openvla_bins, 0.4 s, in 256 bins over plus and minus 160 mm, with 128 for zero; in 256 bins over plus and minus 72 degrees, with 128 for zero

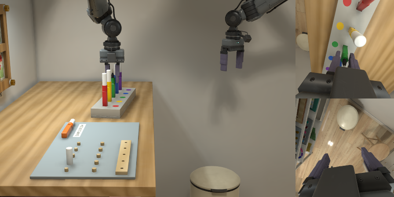R 365 -138 1753, -1 97 25, 77 -15 62, 94. L -142 -77 1628, 0 97 25, -100 0 -1, 27. Base. Camera 437, 0 -97 -25

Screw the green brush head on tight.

128 128 128 128 128 128 255 128 128 128 128 119 126 91 128 128 128
